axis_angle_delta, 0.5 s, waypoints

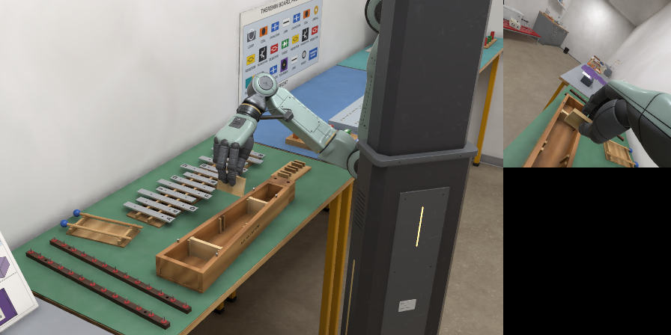R 122 380 194, -19 20 -96, -66 70 27, 5, tips 20 45 148, 30 69 150, 8 68 149, -14 51 67. Base. Camera -1387 787 994, 86 -26 -44, -28 -96 3

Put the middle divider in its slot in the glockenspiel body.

position: 0.0 0.0 -5.3; gripper: 0.0; thumb: 0.0 1.2 -0.3; index: -0.1 -0.7 -0.2; middle: 0.0 -0.5 -0.2; ring: 0.0 0.0 0.0
base: 0.0 0.0 0.0
